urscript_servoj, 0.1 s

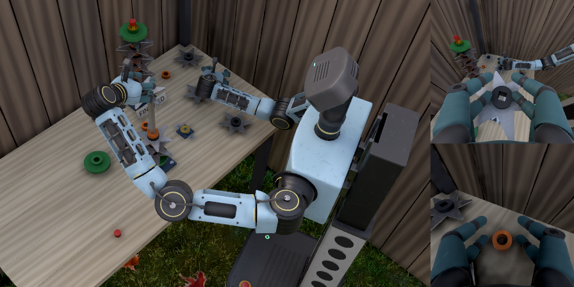R joints 27 9 -8 69 -48 -86 172, 563 -449 35, 16 -85 -50, -98 -19 0, 49, tips 19 -32 131, 19 33 131, -19 32 131, -19 -33 131. L joints 87 26 -45 60 114 -91 41, 575 67 431, -1 -86 -50, -100 1 1, 28, tips 19 22 131, 19 -22 131, -19 -25 132, -19 24 132. Torso joints 589. Base. Camera 20 885 1429, 22 -57 -79, -90 -43 5
servoj([0.4765, 0.1574, -0.1312, 1.1966, -0.8355, -1.5033, 3.0046]) # right
rq_move(144) # right
set_thumb([0.019, -0.032, 0.131]) # right
set_index([0.019, 0.033, 0.131]) # right
set_middle([-0.019, 0.032, 0.131]) # right
set_ring([-0.019, -0.033, 0.131]) # right
servoj([1.5125, 0.4493, -0.7791, 1.0389, 1.9886, -1.5816, 0.7145]) # left
rq_move(192) # left
set_thumb([0.019, 0.022, 0.131]) # left
set_index([0.019, -0.022, 0.131]) # left
set_middle([-0.019, -0.025, 0.132]) # left
set_ring([-0.019, 0.024, 0.132]) # left
set_torso([0.589])
set_base([0.000, 0.000, 0.0000])

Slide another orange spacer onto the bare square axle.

servoj([0.4699, 0.1298, -0.0959, 1.1819, -0.8729, -1.4726, 3.0042]) # right
rq_move(165) # right
set_thumb([0.019, -0.028, 0.131]) # right
set_index([0.019, 0.028, 0.131]) # right
set_middle([-0.019, 0.028, 0.131]) # right
set_ring([-0.019, -0.028, 0.131]) # right
servoj([1.5066, 0.3918, -0.7974, 1.0487, 1.9668, -1.5245, 0.7342]) # left
rq_move(191) # left
set_middle([-0.019, 0.012, 0.113]) # left
set_ring([-0.019, -0.010, 0.115]) # left
